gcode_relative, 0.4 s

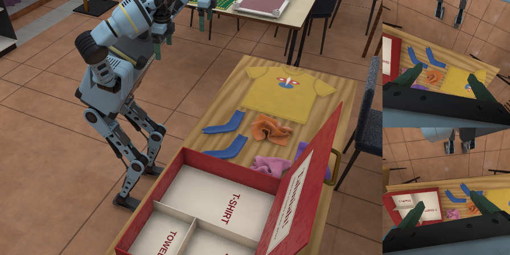R 345 -259 1323, 0 0 -100, 0 100 0, 110. L 430 44 1306, 0 0 -100, 0 100 0, 110. Base. Camera 840 -1434 2056, -23 70 -67, 95 31 0

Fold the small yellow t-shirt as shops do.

M100 (base) 47.6 71.2 -1.3
